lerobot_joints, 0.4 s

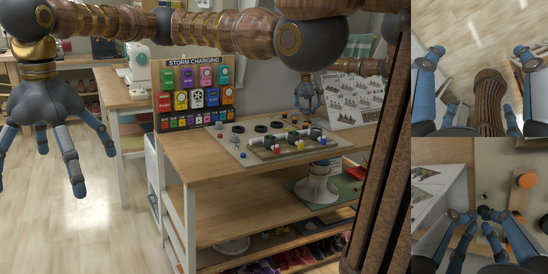R joints 78 65 -88 80 53 -93 -23, 601 -710 75, -8 -21 -97, 90 41 -16, 18, tips 0 -19 179, 19 0 179, 0 19 179, -19 0 179. L joints -5 88 84 123 -92 -96 61, 376 624 327, -1 0 -100, 100 -1 -1, 195, tips 0 110 179, 110 0 179, 0 -110 179, -110 0 179. Torso joints 376. Camera -231 768 639, 68 -60 -41, -66 -75 0
{"right_j1.pos": 77.8, "right_j2.pos": 64.8, "right_j3.pos": -87.6, "right_j4.pos": 80.2, "right_j5.pos": 52.7, "right_j6.pos": -92.9, "right_j7.pos": -23.2, "right_grip.pos": 9, "right_thumb_x.pos": 0.0, "right_thumb_y.pos": -19.0, "right_thumb_z.pos": 179.0, "right_index_x.pos": 19.0, "right_index_y.pos": 0.2, "right_index_z.pos": 179.1, "right_middle_x.pos": -0.1, "right_middle_y.pos": 19.0, "right_middle_z.pos": 178.7, "right_ring_x.pos": -18.9, "right_ring_y.pos": 0.0, "right_ring_z.pos": 178.9, "left_j1.pos": -4.9, "left_j2.pos": 88.2, "left_j3.pos": 83.8, "left_j4.pos": 123.1, "left_j5.pos": -92.0, "left_j6.pos": -96.1, "left_j7.pos": 61.1, "left_grip.pos": 100, "left_thumb_x.pos": 0.0, "left_thumb_y.pos": 109.7, "left_thumb_z.pos": 178.9, "left_index_x.pos": 109.8, "left_index_y.pos": 0.0, "left_index_z.pos": 178.8, "left_middle_x.pos": 0.0, "left_middle_y.pos": -109.8, "left_middle_z.pos": 178.8, "left_ring_x.pos": -109.8, "left_ring_y.pos": 0.0, "left_ring_z.pos": 178.8, "t1.pos": 376.3}

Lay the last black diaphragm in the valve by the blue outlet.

{"right_j1.pos": 77.4, "right_j2.pos": 62.8, "right_j3.pos": -88.5, "right_j4.pos": 77.8, "right_j5.pos": 50.9, "right_j6.pos": -90.4, "right_j7.pos": -24.0, "right_grip.pos": 9, "right_thumb_x.pos": 0.0, "right_thumb_y.pos": -17.5, "right_thumb_z.pos": 179.0, "right_index_x.pos": 17.7, "right_index_y.pos": 0.2, "right_index_z.pos": 179.2, "right_middle_x.pos": -0.1, "right_middle_y.pos": 18.2, "right_middle_z.pos": 178.8, "right_ring_x.pos": -17.6, "right_ring_y.pos": 0.0, "right_ring_z.pos": 179.0, "left_j1.pos": -4.9, "left_j2.pos": 88.2, "left_j3.pos": 83.8, "left_j4.pos": 123.1, "left_j5.pos": -92.0, "left_j6.pos": -96.1, "left_j7.pos": 61.1, "left_grip.pos": 100, "left_thumb_x.pos": 0.0, "left_thumb_y.pos": 109.7, "left_thumb_z.pos": 178.9, "left_index_x.pos": 109.8, "left_index_y.pos": 0.0, "left_index_z.pos": 178.8, "left_middle_x.pos": 0.0, "left_middle_y.pos": -109.8, "left_middle_z.pos": 178.8, "left_ring_x.pos": -109.8, "left_ring_y.pos": 0.0, "left_ring_z.pos": 178.8, "t1.pos": 376.3}
